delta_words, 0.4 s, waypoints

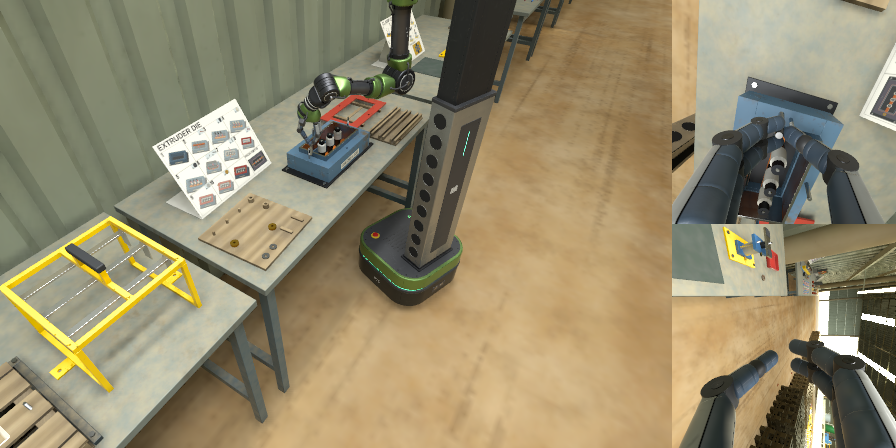R 800 600 2177, 48 34 81, 17 -94 30, 12, tips 0 -15 146, 12 14 147, -12 14 146. L -95 818 1347, -1 100 -1, -93 0 37, 0, tips 0 8 146, 12 -7 147, -12 -7 147. Base. Camera 1846, 1 68 73, 100 -1 0

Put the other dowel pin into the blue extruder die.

R right 1 down 1 away 1 tipaway 0 close 1t500500500i500500499m500500500 L right 146 down 8 away 110 tipaway 1 cw 23t500500499i500501500m500501500 B500500500
